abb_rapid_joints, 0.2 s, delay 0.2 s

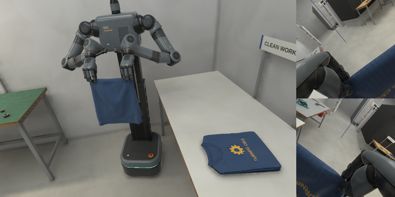R joints 15 42 -46 144 3 -96 63, 436 -104 1241, 11 1 -99, 99 0 11, 3, tips 16 34 124, 24 53 126, 6 53 125, -13 48 121. L joints 13 36 -45 142 -1 -98 58, 440 98 1241, 11 0 -99, -99 1 -11, 5, tips 17 -32 124, 24 -53 126, 6 -54 125, -13 -49 122. Torso joints 941. Base. Camera 1378 360 1655, -85 -14 -51, -9 99 -11
T_ROB_R: MoveAbsJ [14.6,42.2,-45.6,144.1,2.6,-96.3,63.0], vmax, fine, tool0;
T_ROB_R: g_MoveTo 2.6;
T_ROB_R: Set_thumb [16.3,34.0,123.9];
T_ROB_R: Set_index [24.0,53.4,125.8];
T_ROB_R: Set_middle [5.6,53.0,124.9];
T_ROB_R: Set_ring [-12.6,48.1,121.4];
T_ROB_L: MoveAbsJ [13.1,36.3,-44.6,142.2,-0.8,-97.7,57.7], vmax, fine, tool0;
T_ROB_L: g_MoveTo 4.6;
T_ROB_L: Set_thumb [17.3,-32.4,124.4];
T_ROB_L: Set_index [24.0,-53.4,125.8];
T_ROB_L: Set_middle [5.6,-53.7,125.2];
T_ROB_L: Set_ring [-12.8,-49.4,121.8];
Set_torso [940.8];
Set_base [0.0,0.0,0.0];

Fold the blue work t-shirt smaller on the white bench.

T_ROB_R: MoveAbsJ [14.7,42.1,-45.5,143.8,2.9,-96.2,62.9], vmax, fine, tool0;
T_ROB_R: g_MoveTo 0.0;
T_ROB_R: Set_thumb [19.4,55.0,116.4];
T_ROB_R: Set_index [23.0,40.2,119.7];
T_ROB_R: Set_middle [5.6,46.5,121.6];
T_ROB_R: Set_ring [-12.1,47.1,121.0];
T_ROB_L: MoveAbsJ [13.3,36.2,-44.4,141.9,-0.4,-97.6,57.6], vmax, fine, tool0;
T_ROB_L: g_MoveTo 0.0;
T_ROB_L: Set_thumb [19.4,-54.6,116.4];
T_ROB_L: Set_index [23.0,-40.3,120.3];
T_ROB_L: Set_middle [5.6,-46.7,121.7];
T_ROB_L: Set_ring [-12.2,-48.1,120.4];
Set_base [107.8,0.0,0.0];
